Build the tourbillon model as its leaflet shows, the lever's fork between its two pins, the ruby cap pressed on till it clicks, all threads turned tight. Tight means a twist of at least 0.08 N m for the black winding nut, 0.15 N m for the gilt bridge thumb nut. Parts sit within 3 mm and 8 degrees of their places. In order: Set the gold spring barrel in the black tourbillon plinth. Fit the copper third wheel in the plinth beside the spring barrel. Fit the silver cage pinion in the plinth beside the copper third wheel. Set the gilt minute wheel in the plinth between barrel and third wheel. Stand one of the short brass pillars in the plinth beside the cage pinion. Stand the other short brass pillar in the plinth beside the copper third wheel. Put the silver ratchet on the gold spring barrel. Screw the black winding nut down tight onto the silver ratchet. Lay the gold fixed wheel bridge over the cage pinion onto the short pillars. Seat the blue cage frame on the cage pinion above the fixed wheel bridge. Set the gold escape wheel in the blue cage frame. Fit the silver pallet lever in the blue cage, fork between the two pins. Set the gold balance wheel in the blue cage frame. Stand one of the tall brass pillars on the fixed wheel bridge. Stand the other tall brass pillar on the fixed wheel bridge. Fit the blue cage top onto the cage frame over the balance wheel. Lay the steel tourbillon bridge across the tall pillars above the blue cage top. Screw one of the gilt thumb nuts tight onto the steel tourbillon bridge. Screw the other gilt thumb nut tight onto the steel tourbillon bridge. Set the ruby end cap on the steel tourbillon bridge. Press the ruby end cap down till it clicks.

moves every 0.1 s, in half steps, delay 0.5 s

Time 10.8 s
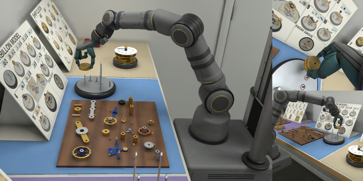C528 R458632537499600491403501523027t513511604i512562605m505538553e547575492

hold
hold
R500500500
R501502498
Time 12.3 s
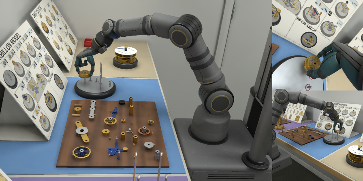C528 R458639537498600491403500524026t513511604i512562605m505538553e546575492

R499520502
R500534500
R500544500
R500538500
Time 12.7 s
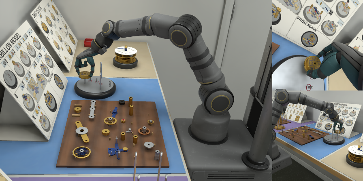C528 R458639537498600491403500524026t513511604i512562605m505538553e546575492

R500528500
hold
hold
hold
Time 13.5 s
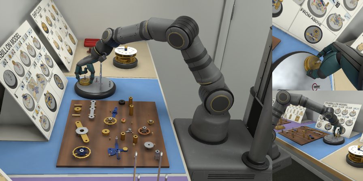C528 R458647537498600491403500524026t513511604i512562605m505538553e544577492

Rt500498500i500502500
Rt500498500i500502500
R500498500t500497500i500503500
R500490500t500496500i500507500m500499503
R500476500t500498500i500506500m500499506
R499454502m500499506
R500432500500498500500t500501500m500500505
R498412495500490500500m500500504
R498404481500476500500
R509424455500456500500
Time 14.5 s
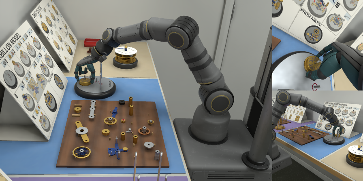C528 R458646537498600491403500524035t512506604i512570605m505537556e544577492

R526454428500436500500
R550480402500422500500
R566492388500416500500
R576496377497412501500
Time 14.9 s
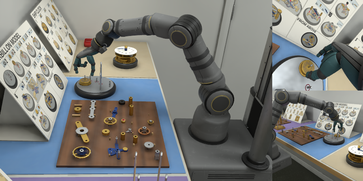C528 R457634536499600492402500520035t513507604i512571605m505536562e546575492

R581500373498412499500
R582500371498410499500
R583500372498410499500
R583500372498410499500
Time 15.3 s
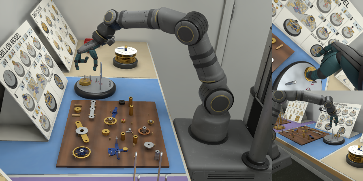C528 R462629526501600492401500489035t513507604i512571605m505537562e551573493

R583500372498412499500
R585500373498414499500
R590502377499416497500
R600506383499424497500
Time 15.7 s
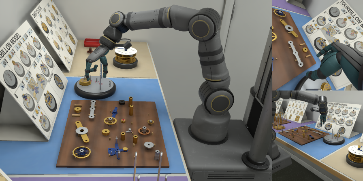C528 R474628506504600493416500445035t513507604i512571605m505537562e560569492

R610512390499432497500
R619522399498438499500
R621534409500440500500
R604550428500444500500
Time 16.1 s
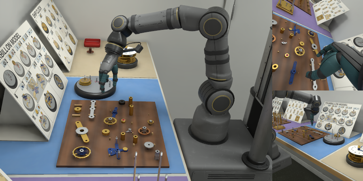C528 R489628485507600496455500411035t513507604i512571605m505537562e569567491

R583560448501450498500
R551560470499460497500
R528552485499472497500
R512534495
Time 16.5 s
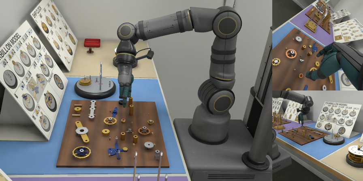C528 R507631469508600499488500401035t513507604i512571605m505537562e579566491

R504518497500492500500
R500506500500496500500
hold
hold
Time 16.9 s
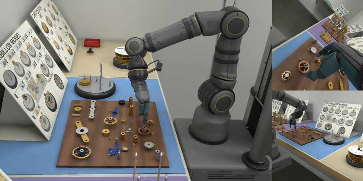C528 R517639462508600501510500401035t513507604i512571605m505537562e581566492

hold
hold
hold
hold
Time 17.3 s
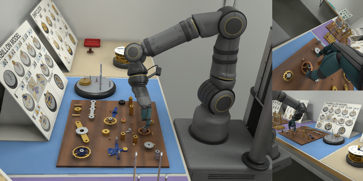C528 R518642462508600501516500401035t513507604i512571605m505537562e579566491

hold
R497510501t500505500i500495500
R497522501
R497536501t500505500i500495500
R497542501t500504500i500495500
R499536502t500504500i500495500
R499526502t500504500i500495500
R499514502t500504500i500495500
Rt500504500i500495500
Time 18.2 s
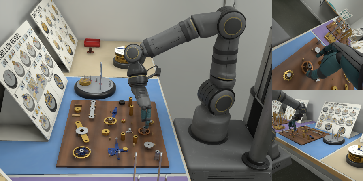C528 R518644462509600501516500401029t513511604i512567605m505537562e577566490

Rt500504500i500495500
Rt500504500i500495500
Rt500504500i500495500
Rt500504500i500495500
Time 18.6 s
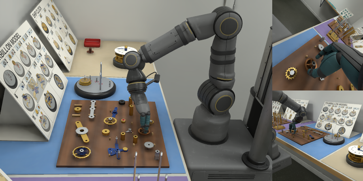C528 R518649462509600501516500401022t513515604i512562605m505537562e575566490

Rt500504500i501495500
Rt500504500i501495500
Rt500504500i501495500
Rt499504500i500495500
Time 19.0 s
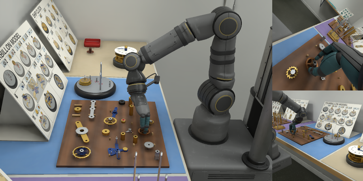C528 R518650462508600501516500401014t513519604i513556605m505537562e575566490

Rt499505500i500494500
Rt500505500i501494500
Rt501503499i501496498
Rt501506498i501492497m500500498
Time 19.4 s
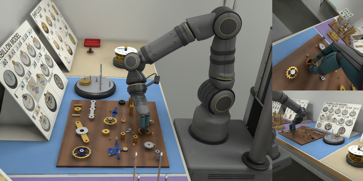C528 R518650462508600501516500401007t513524605i513550606m505537562e575566490

Rt501509497i501492496m500500497
Ri501495497
Rm500500497
Ri501494497
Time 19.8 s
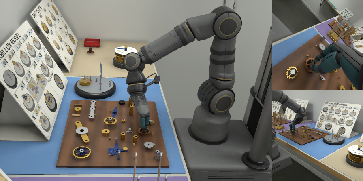C528 R518650462508600501516500401003t512527605i514547607m505537562e575566490

R500498500
R500486500t501507498i501492497m500500497
R498472499500502500500
R496446503500508500500
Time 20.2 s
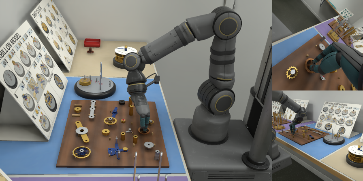C528 R518650462508600501516500401002t513527604i514546605m505537559e575566490

R491424504500514500500t501508498m500500498
R476398517500526500500
R457384532500536500500
R432384550498542499500m500501498
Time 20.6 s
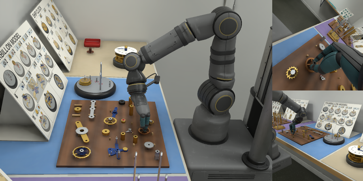C528 R518649462509600501516500401002t513527604i514546605m505537556e576566490

R413396570498542499500
R400416586498540499500
R393434600500538500500
R393452612500538500500
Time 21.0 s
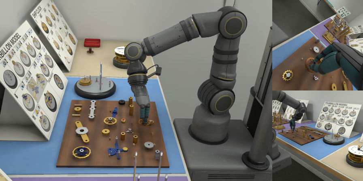C528 R516637463508600501507500400002t513527604i514546605m505537554e581566492

R396466620502536501500
R401478627500538500500
R407486634502540501500e401532510
R419494641500546500500
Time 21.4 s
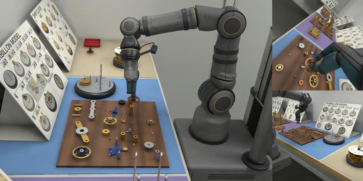C528 R505623471509600498488500401002t513527604i514546605m505538553e578566491

R432498647502552501500
R442502652502558501500
R447502657502562501500
R448502658502564501500
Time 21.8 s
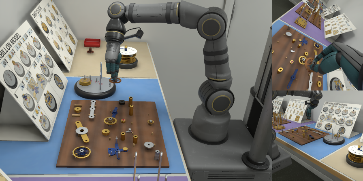C528 R489616488509600497468500405002t513527604i514546605m505538553e564568491

R452506655502564501500
R467522636502562501500
R484546611499558502500
R495580572499542502500
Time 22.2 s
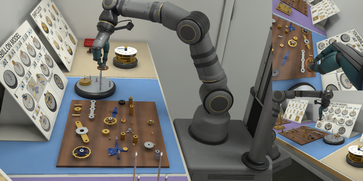C528 R476615513508600494441500419002t513527604i514546605m505538553e548575496

R501606538
R499612515502510501500e490504488
R500600504
R499574502
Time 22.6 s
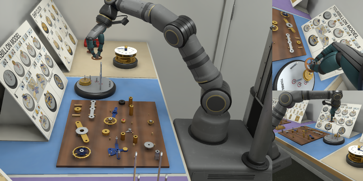C528 R469616536506600493418501443002t513527604i514546605m505538553e542580504

R500550500
R500526500
hold
hold
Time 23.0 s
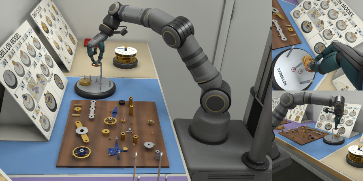C528 R468632542504600491411500455002t513527604i514546605m505538553e541581503

hold
hold
R502500501
R502502501
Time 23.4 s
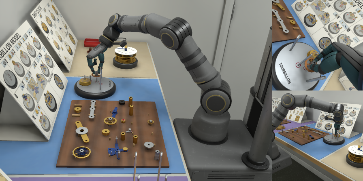C528 R468640543504600492411500455002t513527604i514546605m505538553e540581503

R503504504
R501506503
R501508503
R500510500
R500510500
R500508500
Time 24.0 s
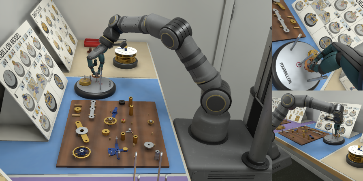C528 R469640543504600492411500455002t513527604i514546605m505538553e540581503

R500506500
R500504500
hold
hold
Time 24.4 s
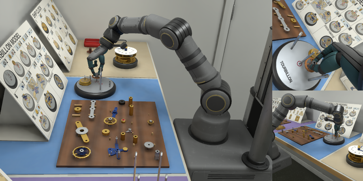C528 R469641543504600492411500455002t513527604i514546605m505538553e540582503

hold
hold
hold
R500508500
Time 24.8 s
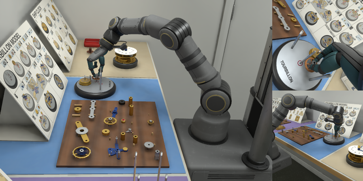C528 R469642543504600492410500455002t513527604i514546605m505538553e540582503

R500514500
R500518500
R500516500i501493498
R500512500
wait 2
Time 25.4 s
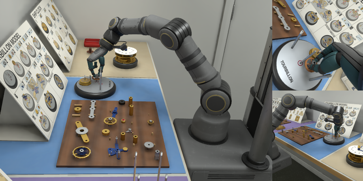C528 R469643543504600492411500455002t513527604i514546605m505538553e540582503

hold
hold
hold
hold
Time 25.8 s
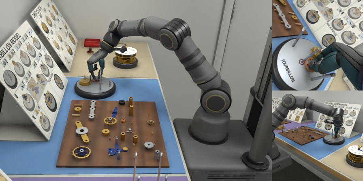C528 R469645543504600492411500455002t513528604i513547606m505538553e539582504

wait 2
Rt501504499i501496499
R500498500t500501500i500499500
Rt500499500i500501500
Rt500498500i500501500
R500490500t500498500i500502500
R500478500t500497500i499503500
R500452500t500496500i499507499m500499504
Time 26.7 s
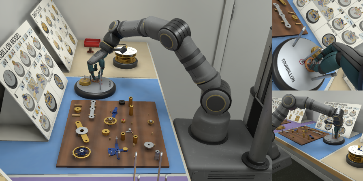C528 R469646543504600492411500455003t513527604i514547606m505538553e539582504

R499430497t500498500m500499503
R497404489500494500500m500499506
R495392475500486500500i500502500m500500504
R505414437500474500500m500500503
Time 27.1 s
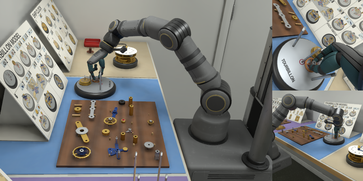C528 R469644543504600492411500455006t513525605i513549606m505538553e540582503

R521446398500464500500m500500502
R537476366500458500500m500500502
R549492352500456500500
R555498348498456499500m500500502
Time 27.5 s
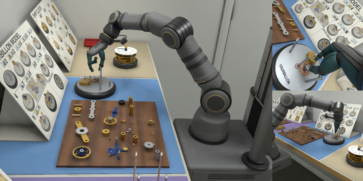C528 R469632541504600492412500453011t513523605i513556605m505536558e542580503

R556500347498456499500
R558500348499456497500m500500502
R557500345499456497500
R559500346499456497500
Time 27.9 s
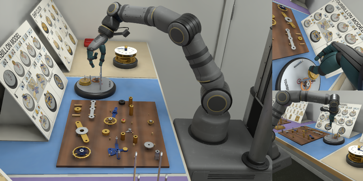C528 R472625527505600494421500439011t513523605i513556605m506536560e546576499

R558500348500456500500
R558500348500456500500
R558500348500458500500
R556500347498458499500
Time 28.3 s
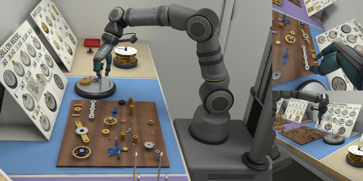C528 R482625500507600495439500421011t513523605i513556605m506536562e562568492

R558500348498458499500
R557500349498456499500
R562500352498458499500
R579502363498460499500
